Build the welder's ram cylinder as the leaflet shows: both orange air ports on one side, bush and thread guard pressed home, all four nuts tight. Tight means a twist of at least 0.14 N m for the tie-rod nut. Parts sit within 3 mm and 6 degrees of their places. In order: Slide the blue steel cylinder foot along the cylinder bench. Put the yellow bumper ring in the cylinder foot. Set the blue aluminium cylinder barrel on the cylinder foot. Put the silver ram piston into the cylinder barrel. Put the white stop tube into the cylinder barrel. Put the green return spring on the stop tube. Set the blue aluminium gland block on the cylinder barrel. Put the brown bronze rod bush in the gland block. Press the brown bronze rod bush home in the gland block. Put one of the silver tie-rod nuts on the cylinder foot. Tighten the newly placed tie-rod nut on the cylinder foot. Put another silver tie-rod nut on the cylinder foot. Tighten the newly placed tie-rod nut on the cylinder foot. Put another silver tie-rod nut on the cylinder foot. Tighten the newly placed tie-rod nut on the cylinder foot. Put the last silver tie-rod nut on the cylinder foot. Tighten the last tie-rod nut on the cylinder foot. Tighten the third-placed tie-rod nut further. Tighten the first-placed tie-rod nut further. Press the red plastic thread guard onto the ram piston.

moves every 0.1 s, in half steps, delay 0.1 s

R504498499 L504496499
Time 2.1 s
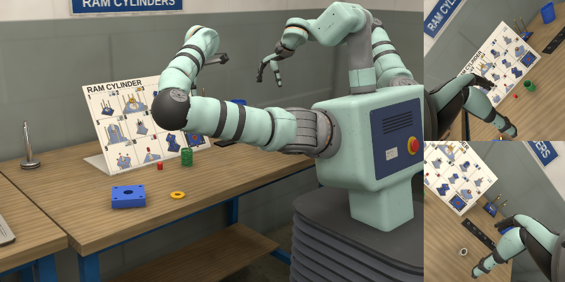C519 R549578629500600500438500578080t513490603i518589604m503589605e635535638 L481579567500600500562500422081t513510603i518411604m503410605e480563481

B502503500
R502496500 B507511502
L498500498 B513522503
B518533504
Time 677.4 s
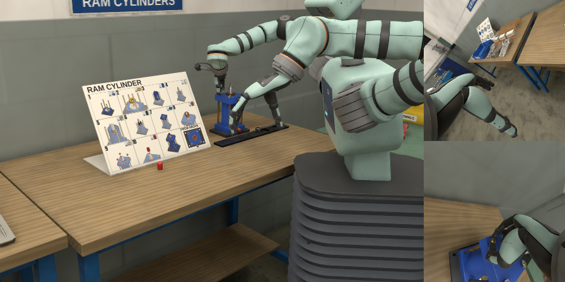C519 R508605692500600500524500597004t511527590i516552592m505537554e571537689 L523567463500600500596500527081t513510603i518411604m503410605e618527452

Rt500497500i500503500
Rm500500502
Rt502498500i499501500m500500505
Rt503499500i499501500m500500505
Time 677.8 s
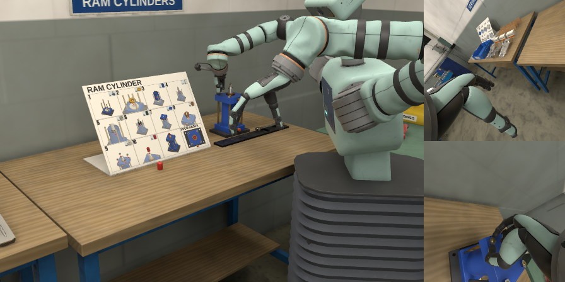C519 R508605692500600500524500597008t511525590i516554592m505537556e571537689 L523567463500600500596500527081t513510603i518411604m503410605e618527451

Rm500500505
R502494500t502498500i499502500
R502484500i499502500m500500503
R502470500
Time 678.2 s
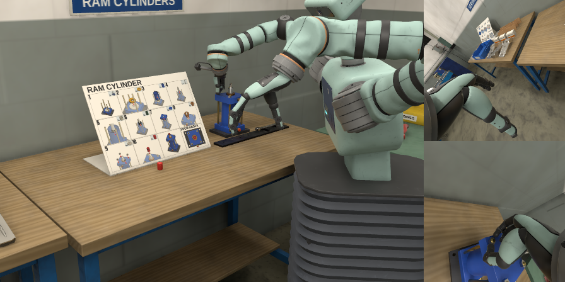C519 R508603692500600500524500597011t514523590i514556592m505537561e571537689 L523567463500600500596500527081t513510603i518411604m503410605e618527451

R502454500
R504440497
R509422491500506500500
R519416479500512498500
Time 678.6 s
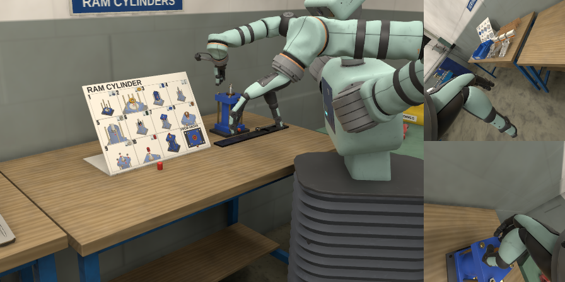C519 R508591691499600500525501597012t514522590i514557592m505537562e574533689 L523567463500600500596500527081t513510603i518411604m503410605e618527451

R542440452500524498500
R559480430500534500500
R545530446500534500500
R523568475500530498500
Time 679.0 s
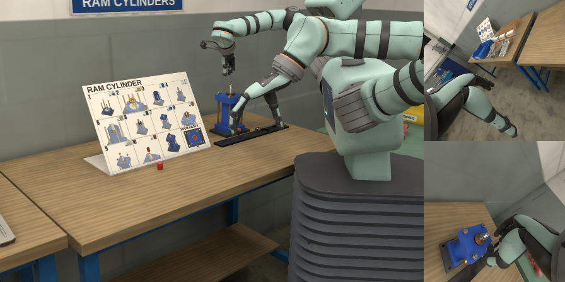C519 R518586680499600500545501589012t514522590i514557592m505537562e575530687 L524567463500600500596500527081t513510603i518411604m503410605e618527451

R509568493499524496500
R504546499500516498500
R504522499
hold
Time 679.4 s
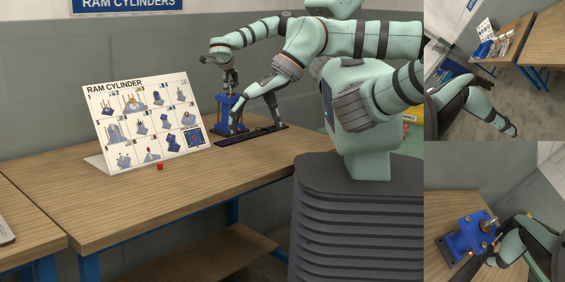C519 R519598679500600500556500583012t514522590i514557592m505537562e570534688 L523567463500600500596500527081t513510603i518411604m503410605e618527451

R504496499
hold
hold
hold
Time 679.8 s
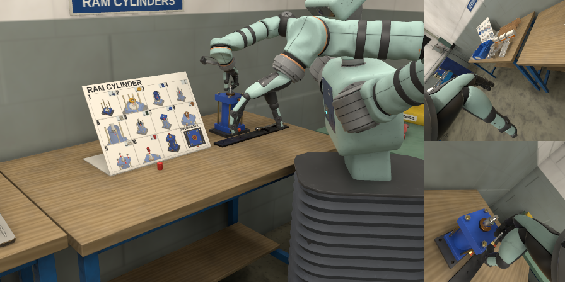C519 R519598679500600500556500583012t514522590i514557592m505537562e570534688 L523567463500600500596500527081t513510603i518411604m503410605e618527451

hold
hold
R502510500500498500500
R502524500498494500500
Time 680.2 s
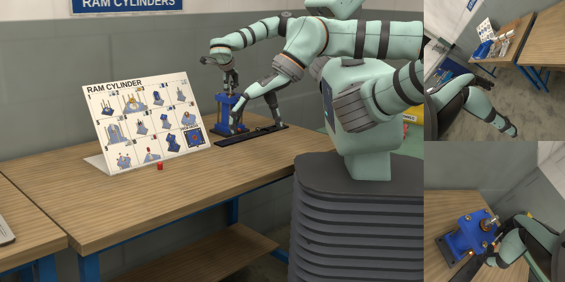C519 R519599679500600500555500583012t514522590i514557592m505537562e570535688 L523567463500600500596500527081t513510603i518411604m503410605e618527451

R502524500
R502516500500498500500
R502512500
R502510500
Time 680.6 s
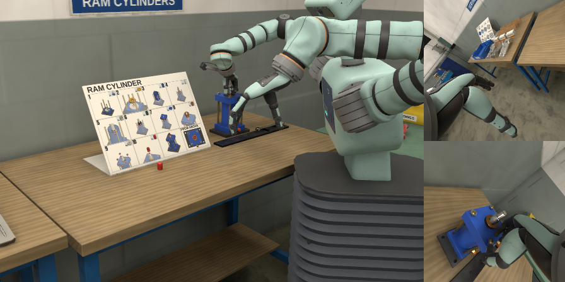C519 R519604679500600500553500585012t514522590i514557592m505537562e569537688 L523567463500600500596500527081t513510603i518411604m503410605e618527451

R502506500
hold
hold
R502498502500498502500t500502500i500498500
R502498502500496502500t500503499i500497499m500500499
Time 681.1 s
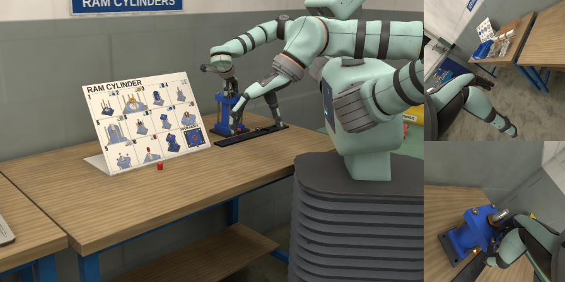C519 R519605679500600500553500585012t514522590i514557592m505537562e569537689 L523567463500600500596500527081t513510603i518411604m503410605e618527451

Rt500506498i501494498m500500498
Rt501510497i502491496m500500497
Rt500499501i500501501m500500501
hold
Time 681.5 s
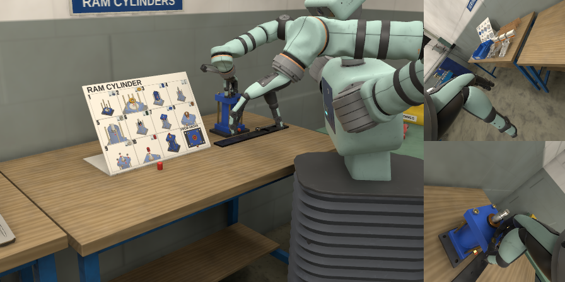C519 R519605679500600500552500586003t515528589i516551590m505537560e569537689 L523567463500600500596500527081t513510603i518411604m503410605e618527451

Rt500498501i500500501
Rt501508496i502490495m500500499
Rt502517491i503483490m500500497
R502498500500502500500t500503501i499501501m500500501
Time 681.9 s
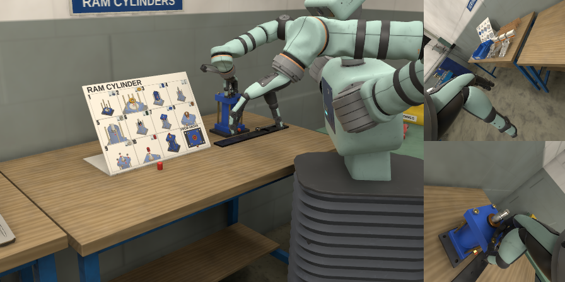C519 R519605679500600500552500585003t515528589i516550590m505537562e570537689 L523567463500600500596500527081t513510603i518411604m503410605e618527451

Rt500505499i500496499m500500501
Rt501512494i501489494m500500499
R504498499500504500500t502517489i503483488
R504498499500512500500m500500497
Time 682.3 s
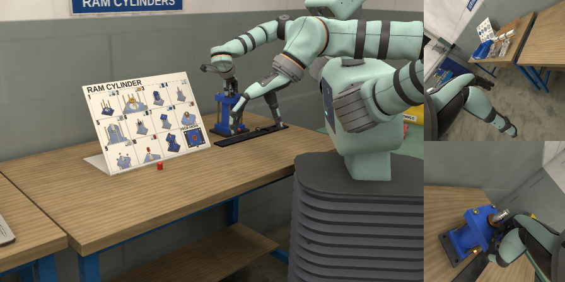C519 R519605679500600500553500585002t514529590i515551591m506537561e569537689 L523567463500600500596500527081t513510603i518411604m503410605e618527451

R504500499500522500500t503518489i504482488m500500497
R502500500500528500500
R502500500500532500500m500500497
R504500497500532500500
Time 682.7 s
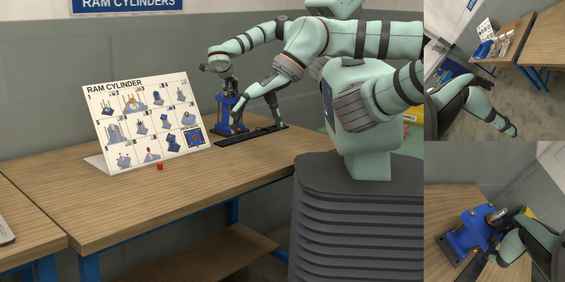C519 R518605679500600500567500575002t513529590i516551591m506537558e567538688 L523567463500600500596500527081t513510603i518411604m503410605e618527451

R504500497500534500500
R504500497500534500500m500500498
R505500495500534500500
R505500495500532500500
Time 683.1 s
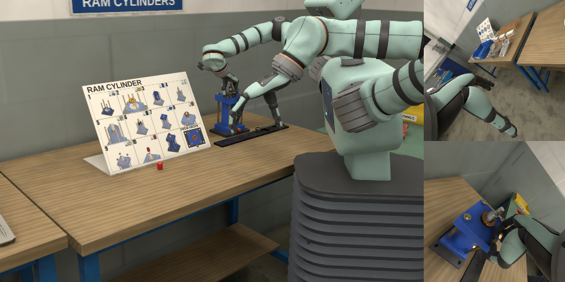C519 R518605679500600500583500556002t510529590i516550591m506537555e565539687 L523567463500600500596500527081t513510603i518411604m503410605e618527452

R505500495500528500500m500501498
R505500495500516500500
Rt509520488
hold
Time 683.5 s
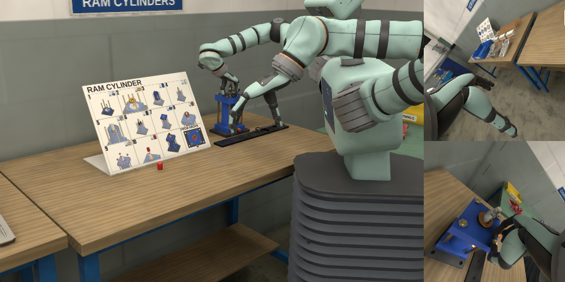C519 R518605680500600500590501543003t509528590i516550591m506538553e564540687 L523567463500600500596500527081t513510603i518411604m503410605e619527452

hold
R505498493t505511495i501490495
R505496493t500499500i500499500
Ri500501500
Rt500498500i500502500
Rt500497500i500503500
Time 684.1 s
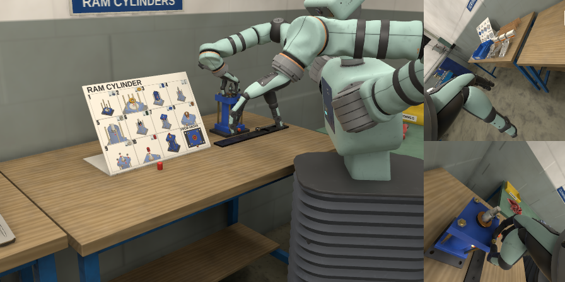C519 R519605679500600500591500542005t509527590i516551591m506538553e564540687 L523567463500600500596500527081t513510603i518411604m503410605e619527452

Rt500497500i500503500
Rt501497500m500500502
Rt503499500i499502500m500499505
Rt504500501m500500505
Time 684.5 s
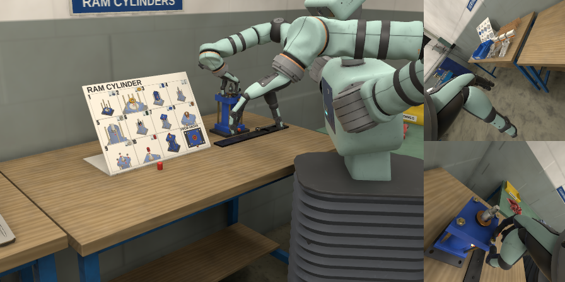C519 R519605679500600500591500542009t510524590i516554591m506537555e564540687 L523567463500600500596500527081t513510603i518411604m503410605e618527451

R502496500t504500501m500500505
Ri499500500m500500505
hold
R502492500t501498500i499502501
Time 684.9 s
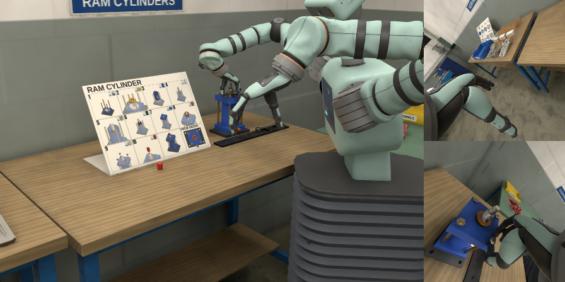C519 R519605679500600500591500542009t514524591i515554591m506537561e564540687 L523567463500600500596500527081t513510603i518411604m503410605e618527451

R502482500
R502472500i500502500m500500501
R502468500
R502460500
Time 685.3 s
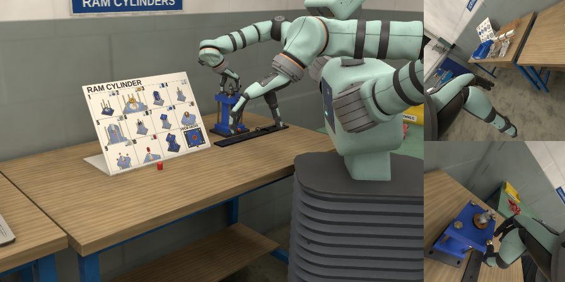C519 R519600679500600500591501542012t514522591i515556592m506537562e565537687 L523567463500600500596500527081t513510603i518411604m503410605e618527452

R502448500
R502446500
R502454500
R502468500
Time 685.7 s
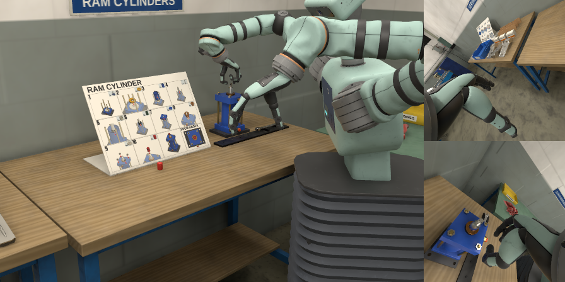C519 R519589679499600500591501542012t514522591i515557591m506537562e567532685 L523567463500600500596500527081t513510603i518411604m503410605e618527451

R502484500
hold
hold
B499501501
B493507500
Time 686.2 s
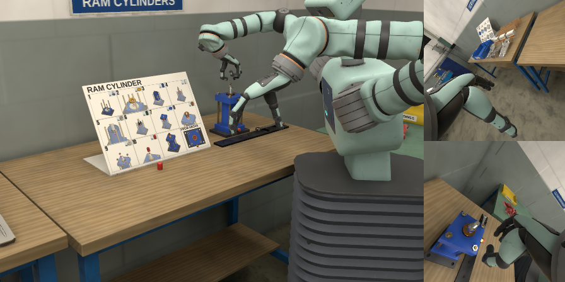C519 R518588679500600500591500542012t514522591i515557591m506537562e567531684 L523567463500600500596500527081t513510603i518411604m503410605e619527451

B483518499
B475527499
B472531500
B475527500
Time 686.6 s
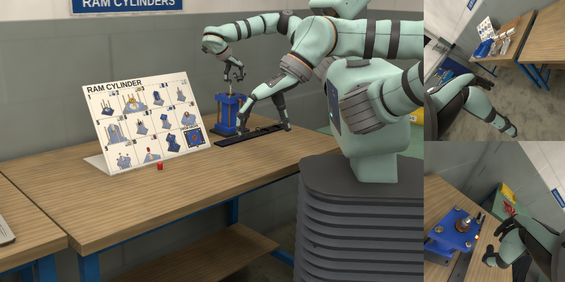C519 R526588670500600499591500542012t514522591i515557591m506537562e576530673 L530567454500600499596500527081t513510603i518411604m503410605e628527440

B484517500
hold
hold
hold
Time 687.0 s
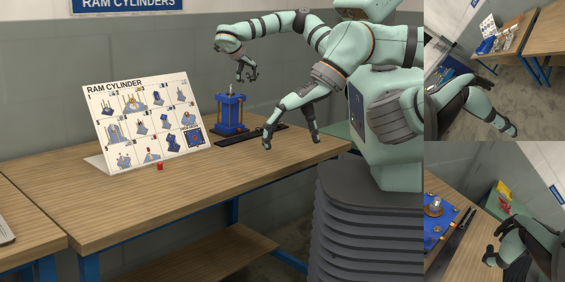C519 R532587662499600500591501542012t514522591i515557591m506537562e579531668 L537567446500600500596500527081t513510603i518411604m503410605e630527435

hold
R511488489
hold
hold
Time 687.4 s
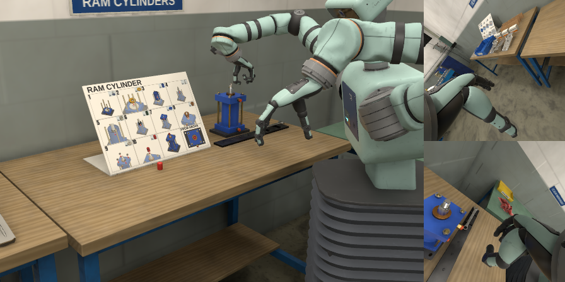C519 R531588663500600500591501542012t514522591i515557591m506537562e580531669 L536567447500600500596500527081t513510603i518411604m503410605e631527436

hold
hold
hold
R504498503500488500500
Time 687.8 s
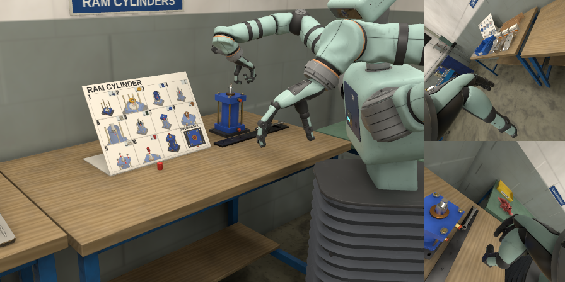C519 R531588663500600500591500542012t514522591i515557591m506537562e579531669 L535567447500600500596500527081t513510603i518411604m503410605e631527436

R505500509500476500500
R504502516500462500500
R503504522500448500500
R502508528500438502500
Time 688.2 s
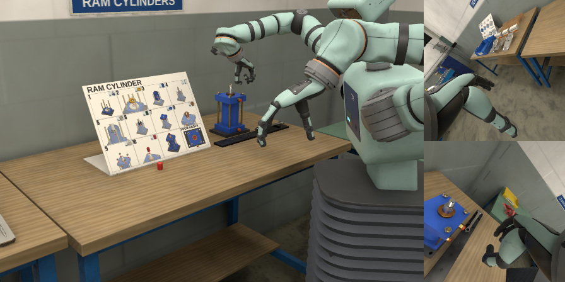C519 R531589666500600499579500562012t514522591i515557591m506537562e583530670 L536567447500600500596500527081t513510603i518411604m503410605e631527436

R502510532500432502500
R502508532500428500500
R504508530500428500500
R504508530500428502500
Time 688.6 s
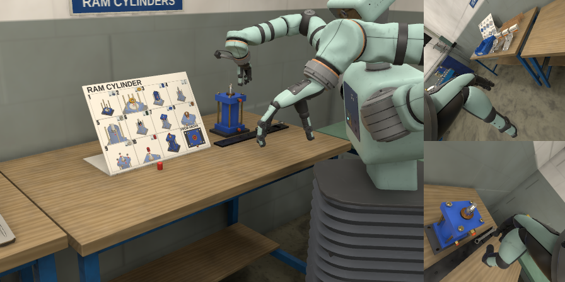C519 R531591673500600499536501593012t514522591i515557591m506537562e593533675 L536567447500600500596500527081t513510603i518411604m503410605e631527436

R502508530500428502500
R502508532500428500500
R502510532500428500500
R502510532500428502500
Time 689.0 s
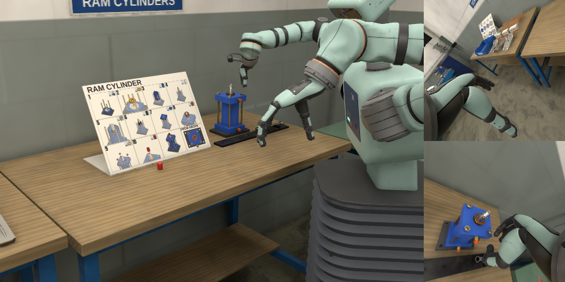C519 R531594680501600499481501598012t514522591i515557591m506537562e608542681 L536567447500600500596500527081t513510603i518411604m503410605e631527436

R504508532500430502500
R504508532500430502500e567536503
R502508530500432502500
R503506526500442502500
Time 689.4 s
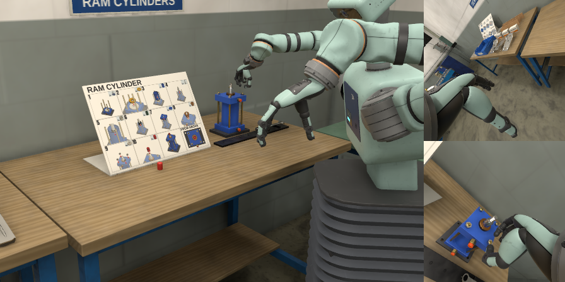C519 R531596687501600500433500574012t514522591i515557591m506537562e622551682 L536567447500600500596500527081t513510603i518411604m503410605e631527436

R503504520498454502500
R502502514498468500500
R501500510500480500500
hold
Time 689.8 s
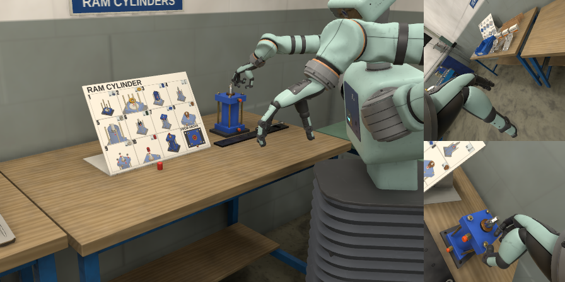C519 R531598691501600500413500549012t514522591i515557591m506537562e626553682 L536567447500600500596500527081t513510603i518411604m503410605e630527435

hold
hold
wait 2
R504496497
R504496497500498500500
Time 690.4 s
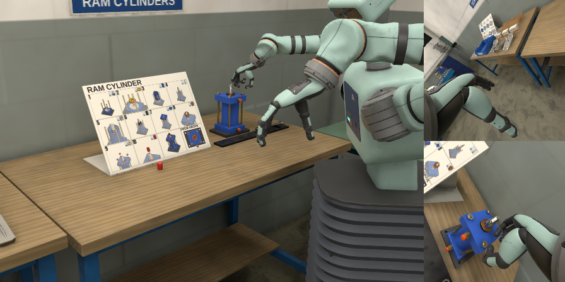C519 R531598691500600500412500548012t514522591i515557591m506537562e626553682 L536567447500600500596500527081t513510603i518411604m503410605e630527436

hold
hold
R502498500
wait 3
R502510500500504500500
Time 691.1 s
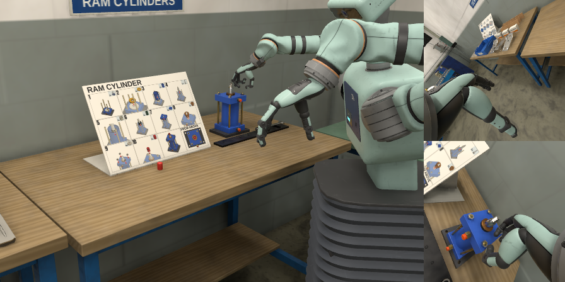C519 R531598691500600500412500547012t514522591i515557591m506537562e626553682 L536567447500600500596500527081t513510603i518411604m503410605e630527436

R502522500500508500500
R502522498
R502516498e496488499
R504512499
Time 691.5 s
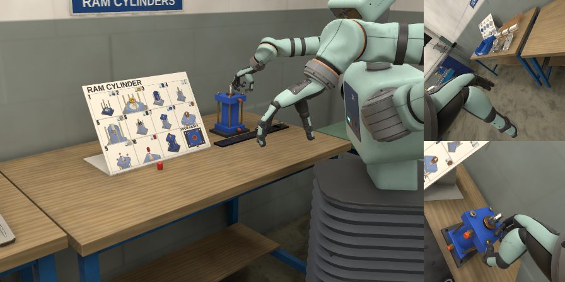C519 R531602691500600500413500550012t514522591i515557591m506537562e626552681 L536567447500600500596500527081t513510603i518411604m503410605e630527436

R502510500
R502506500
hold
hold
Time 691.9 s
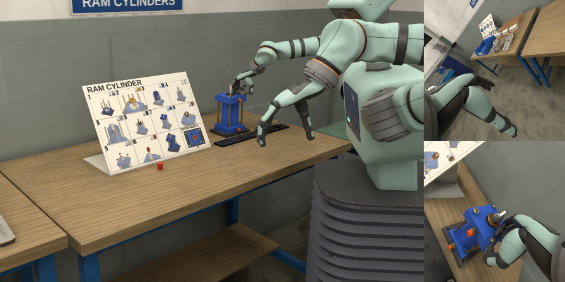C519 R532605691501600500413500550012t514522591i515557591m506537562e625551681 L536567447500600500596500527081t513510603i518411604m503410605e630527436

R502496498t500503500i500498501
Rt500505500i500495501
Ri500495500
R502498500500504500500i500495500
R502498500500532500500t500502500
